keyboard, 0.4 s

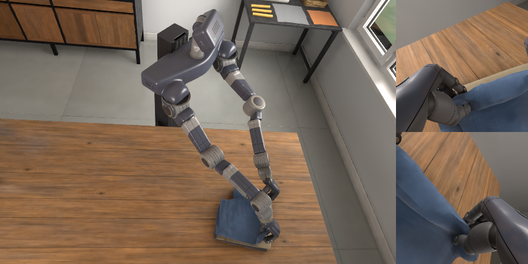R 452 1210 304, -20 92 -32, 97 14 -19, 2, tips 18 36 126, 22 54 127, 3 52 126, -11 44 120, -28 48 110. L 487 1209 473, -21 88 -42, -97 -15 18, 5, tips 13 -36 124, 21 -56 127, 0 -54 126, -13 -50 122, -28 -88 110. Base. Camera 2044, 9 81 58, 99 -12 0

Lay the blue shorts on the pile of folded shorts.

R> d9 f11 s2 j1 x2 L> d10 f11 s2 j1 x5
